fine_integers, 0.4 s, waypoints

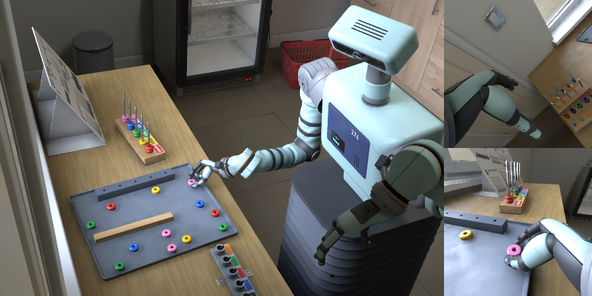R 426 -292 15, 71 1 -70, 1 -100 0, 11, tips 13 23 104, 13 57 105, 5 36 62. L 404 390 426, 0 0 -100, -100 0 0, 81, tips 13 10 103, 18 -89 104, 3 -90 105. Base. Camera 889 870 1137, -34 -71 -62, -92 39 6
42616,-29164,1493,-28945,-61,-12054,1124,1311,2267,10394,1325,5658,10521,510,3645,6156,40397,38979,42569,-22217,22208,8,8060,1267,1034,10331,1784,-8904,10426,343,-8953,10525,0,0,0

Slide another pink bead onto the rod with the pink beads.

42654,-29204,3094,-28965,-60,-12050,0,1307,2758,10277,1341,5045,10383,512,3648,5760,40408,38987,42570,-22214,22205,26,8060,1267,1034,10330,1784,-8904,10426,343,-8953,10525,0,4,0
